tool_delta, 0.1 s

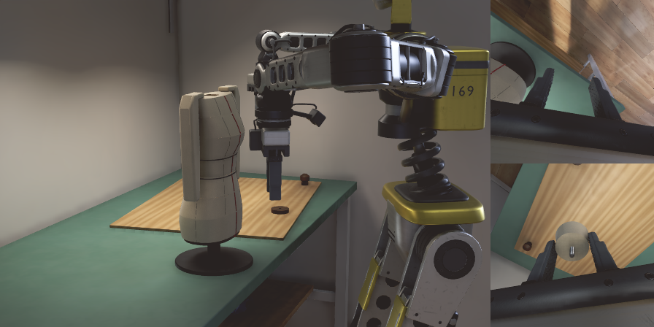R 63 277 1975, 0 100 1, -86 0 -51, 46. L 52 318 1290, 0 100 0, 5 0 -100, 52. Base. Camera 524, 0 20 98, 100 0 0

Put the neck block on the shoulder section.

R533534475500500501490
